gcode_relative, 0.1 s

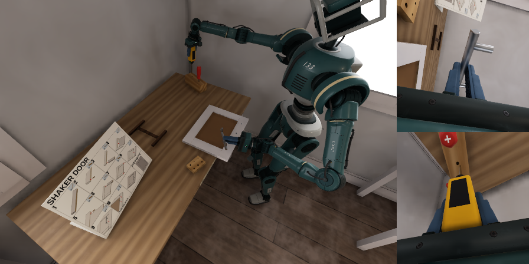R 573 -577 1062, 13 -18 -97, 80 60 0, 42. L 448 149 961, 96 -28 0, 0 0 100, 11. Base. Camera 661 742 1719, -8 -65 -75, -100 9 2

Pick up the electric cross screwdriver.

T1 G91 G1 X5.9 Y18.4 Z-0.2 A0.1 B0.0 C4.6 S31.9
T2 G91 G1 X0.0 Y0.0 Z0.0 A0.0 B0.0 C0.0 S0.4
